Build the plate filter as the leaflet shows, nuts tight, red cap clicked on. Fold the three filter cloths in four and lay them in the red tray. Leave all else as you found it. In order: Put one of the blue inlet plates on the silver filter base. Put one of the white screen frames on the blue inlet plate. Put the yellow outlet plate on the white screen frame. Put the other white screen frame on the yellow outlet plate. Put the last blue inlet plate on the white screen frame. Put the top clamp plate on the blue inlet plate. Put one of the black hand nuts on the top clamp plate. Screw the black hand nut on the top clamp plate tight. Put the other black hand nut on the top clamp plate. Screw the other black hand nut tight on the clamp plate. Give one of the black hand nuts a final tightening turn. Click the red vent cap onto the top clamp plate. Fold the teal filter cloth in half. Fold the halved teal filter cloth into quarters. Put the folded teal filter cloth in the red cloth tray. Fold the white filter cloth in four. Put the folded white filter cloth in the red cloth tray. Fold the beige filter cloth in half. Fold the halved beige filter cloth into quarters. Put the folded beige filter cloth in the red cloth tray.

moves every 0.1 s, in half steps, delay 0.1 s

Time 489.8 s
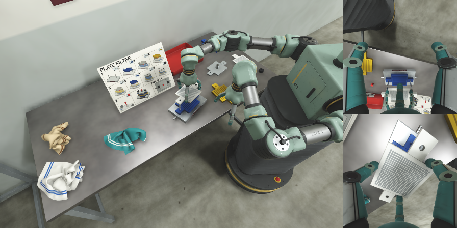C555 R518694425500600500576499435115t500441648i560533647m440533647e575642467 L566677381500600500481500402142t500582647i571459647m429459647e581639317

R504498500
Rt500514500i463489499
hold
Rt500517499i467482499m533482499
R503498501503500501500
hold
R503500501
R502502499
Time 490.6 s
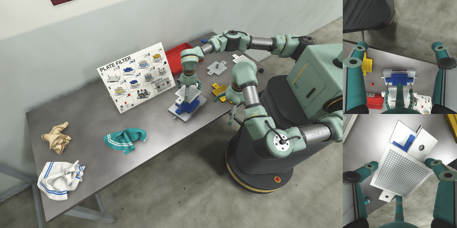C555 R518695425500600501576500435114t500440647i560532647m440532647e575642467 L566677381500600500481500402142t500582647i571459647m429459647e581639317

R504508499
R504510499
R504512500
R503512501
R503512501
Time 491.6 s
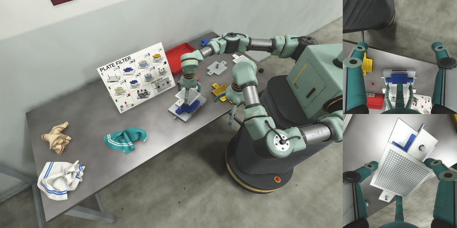C555 R518700425500600501576500435114t500440647i560532647m440532647e575646467 L566677381500600500481500402142t500582647i571459647m429459647e581639317

R503512501
R504514500
R504518500
R503520501500502500500
R503520501
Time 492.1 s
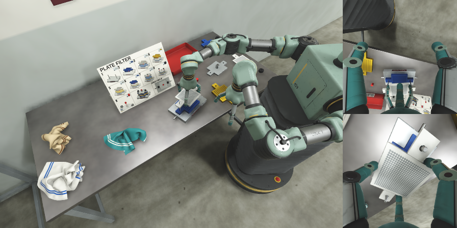C555 R518703425501600502576500435113t500441647i560529647m440531647e575647466 L567677381500600500481500402142t500582647i571459647m429459647e581639317

R502514499500500500500
R504510499
R504512500
R504512500
R504512500
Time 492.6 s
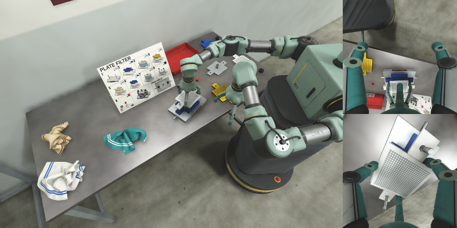C555 R518706425501600502576500435113t500441647i560529647m440532647e575649466 L567677381500600500481500402142t500582647i571459647m429459647e581639317

R502512499
R504514499
R504514499
R504512500
R503512501
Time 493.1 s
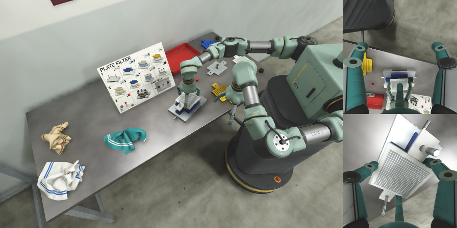C555 R518710425501600502576500435113t500441647i560529647m440532647e575651466 L566677381500600500481500402142t500582647i571459647m429459647e581639317

R503512501
R503512501
R504512499
R504512500
R504512500
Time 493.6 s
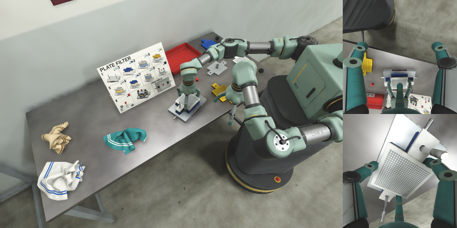C555 R518713425501600502576500435113t500441647i560529647m440532647e575653466 L566677381500600500481500402142t500582647i571459647m429459647e581639317

R504512500
R503512501
R502512499
R504508499
R504506500
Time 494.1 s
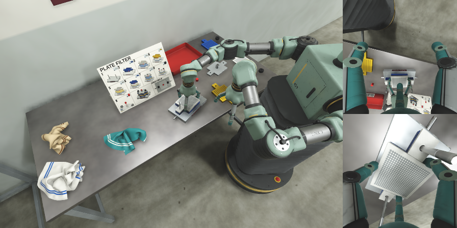C555 R518715425500600501576501435113t500441647i560529647m440532647e575655466 L567677381500600500481500402142t500582647i571459647m429459647e581639317

R504504500501500497500
hold
hold
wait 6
R503496501500500500500
hold
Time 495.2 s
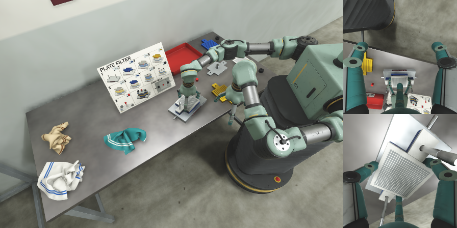C555 R518715425500600501576500435113t500441647i560529647m440531647e575655466 L567677382500600500481500402142t500582647i571459647m429459647e581639317

hold
hold
R504496500500500500500
hold
hold
hold
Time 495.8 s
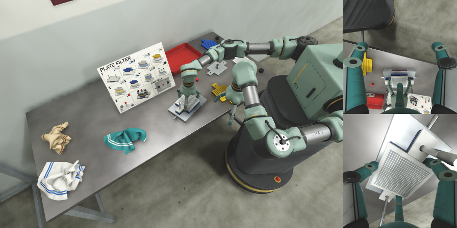C555 R518715425500600500576500435113t500441647i560529647m440531647e575655467 L566677381500600500481500402142t500582647i571459647m429459647e581639317

Rt500514500i474489501m527488501
Rt500505500i490496501m510495501
Rt500499500i501500500m499500500
Rt500498500i502501500m498501500
R502498499t500497500i502501500m498501500
Rt500496500i503502500m497502500
Rt500486500i508507500m492507500
Ri508509500
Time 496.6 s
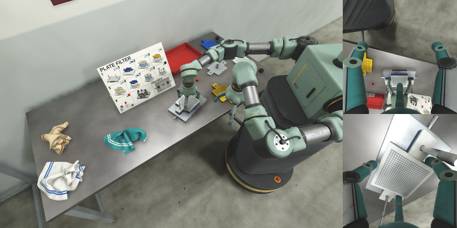C555 R517715425500600500576500435127t500434648i565533647m434535647e575655467 L567677381500600500481500402142t500582647i571459647m429459647e581639317

Rt500488500i504507500m497505500
Rt500493499
hold
hold
R504496500
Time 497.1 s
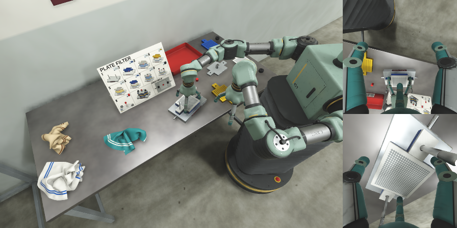C555 R517715425500600500576500435142t500420647i570540647m431540647e575655467 L566677381500600500481500402142t500582647i571459647m429459647e581639317

R504484500503500497500
R504468500
R504440500
R506416500
R506402500
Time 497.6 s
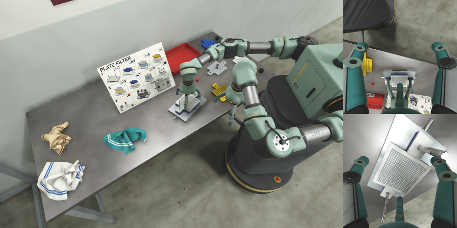C555 R518709425501600501576500435142t500420647i570540647m431540647e575650466 L566677381500600500481500402142t500582647i571459647m429459647e581639317

R504400500
R504414500
R503432501
R504456499
hold
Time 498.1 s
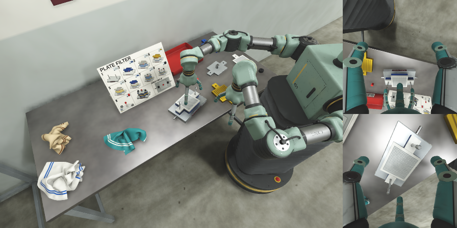C555 R518693425501600501576500435142t500420647i570540647m431540647e575640465 L567677381500600500481500402142t500582647i571459647m429459647e581639317

hold
hold
hold
R515498505500496500500
R530498510500490500500
R547498516500480500500
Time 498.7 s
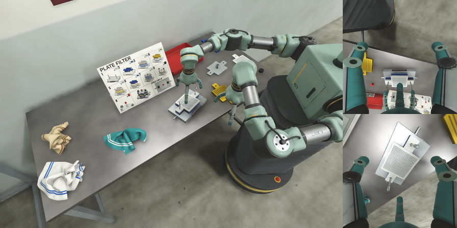C555 R519692425501600502577500436142t500420647i570540647m431540647e575639467 L566677381500600500481500402142t500582647i571459647m429459647e581639317

R564498523500472500500
R576498527498466501500
R586498529498462501500
R589498531498458501500
R589498531499456498500
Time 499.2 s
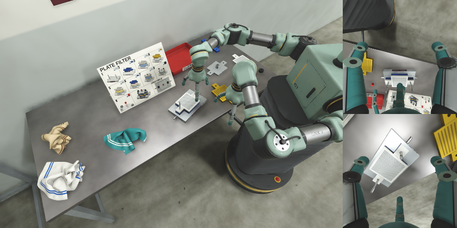C555 R533692430500600501589501454142t500420647i570540647m431540647e579640482 L567677382500600500481500402142t500582647i571459647m429459647e581639317

R587498531499456498500
R584498530499456498500e529508564
R580498530500458500500e526512557
R579500528499458498500e527510554
R575498527500458500500
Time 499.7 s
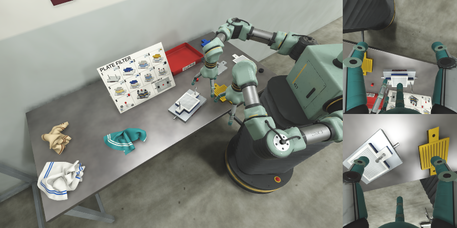C555 R548692436500600501598501482142t500420647i570540647m431540647e585641496 L567677382501600500481500402142t500582647i571459647m429459647e581639317

R573500528499456498500
R570500527500456500500
R568500528499456498500
R566506526500456500500
R566514528499456498500
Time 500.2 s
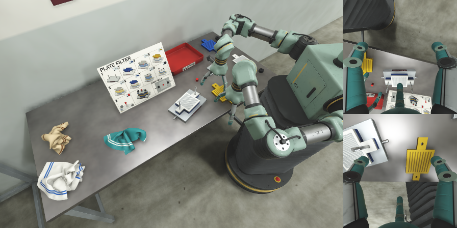C555 R560693441499600500600501509142t500420647i570540647m431540647e590641504 L567677382500600500481500402142t500582647i571459647m429459647e581639317

R565528529500458500500
R563542530499458498500
R560558529500458500500
R554570524499458498500
R544578520500460500500
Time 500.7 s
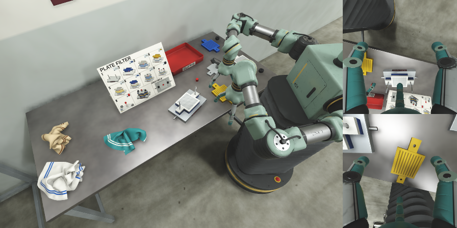C555 R573702448499600500592501540142t500420647i570540647m431540647e597645514 L567677382500600500481500402142t500582647i571459647m429459647e581639317

R533582513500464500500
R522582507500474500500
R516578503
R511566500
R506552500
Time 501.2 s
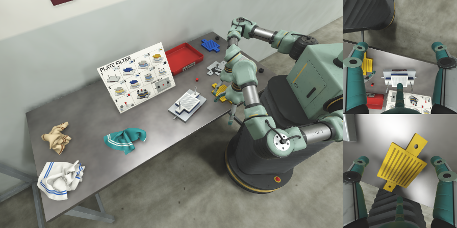C555 R577716450500600500584500554142t500420647i570540647m431540647e599652516 L566677382500600500481500402142t500582647i571459647m429459647e581639317

R504532499
hold
hold
hold
hold
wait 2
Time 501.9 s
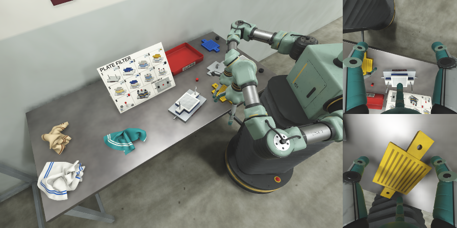C555 R578722449500600500584500555142t500420647i570540647m431540647e600657516 L567677382500600500481500402142t500582647i571459647m429459647e581639317

hold
R501496497
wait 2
R501504497
R501512497
R501520497
R501520497
R501514497
hold
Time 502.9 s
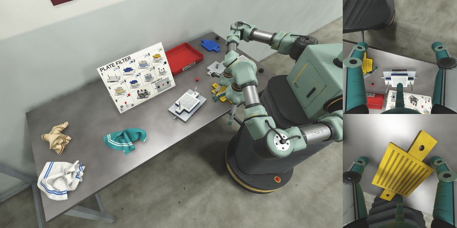C555 R577725449500600500584500555142t500420647i570540647m431540647e600658515 L566677382500600500481500402142t500582647i571459647m429459647e581639317

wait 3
Rt500506500i496498500m504498500
hold
Ri496498500
Rt500503500i496498500m503498500
Rm503498500
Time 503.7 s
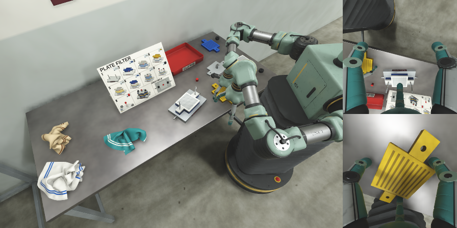C555 R577726449500600500584500555133t500426647i565537647m435537647e600659515 L566677382500600500481500402142t500582647i571459647m429459647e581639317

Rt500502500i497498500m503498500
Rt500502500i497498500m503498500
Rt500503500i497498500m503498500
Rt500503500i501501500m499501500
Rt500503500
Rt500503500
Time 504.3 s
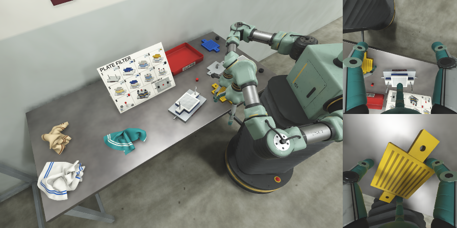C555 R577726449500600500584500554127t500432647i563536647m437536647e600659515 L566677382500600500481500402142t500582647i571459647m429459647e581639317

hold
Rt500502500
Rt500502500m499500500
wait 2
Rt500501501i493496502m507496502
Rt500499500i498499500m502499500
Rt500500499i497498499m503499499
Rt500500499i502502499m498502499
hold
Rt500501500
Rt500502500
